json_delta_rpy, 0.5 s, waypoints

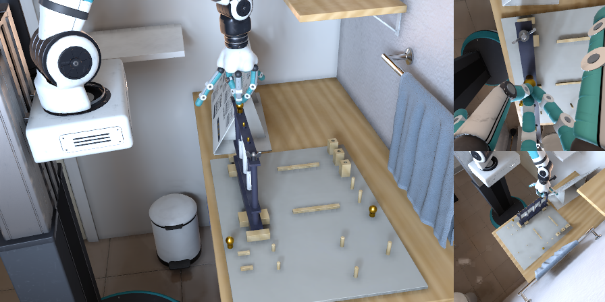R 454 153 1026, 0 0 -100, 41 -91 0, 0, tips 0 -5 145, 110 -36 132, 7 6 147, -6 6 149, -107 -35 134. Camera 199 -989 1635, 15 82 -55, 97 -22 -6

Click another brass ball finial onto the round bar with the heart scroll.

{"arm": {"position": {"x": 0.5, "y": 0.3, "z": 10.5}, "rotation": {"roll": 0.1, "pitch": 0.1, "yaw": 0.5}, "thumb": {"thumb_x": 0.0, "thumb_y": 5.4, "thumb_z": -3.4}, "index": {"index_x": -1.0, "index_y": 0.0, "index_z": 1.0}, "middle": {"middle_x": -6.4, "middle_y": -5.7, "middle_z": -4.6}, "ring": {"ring_x": 7.7, "ring_y": -8.4, "ring_z": -5.7}, "little": {"little_x": 0.1, "little_y": 0.2, "little_z": 0.2}}}
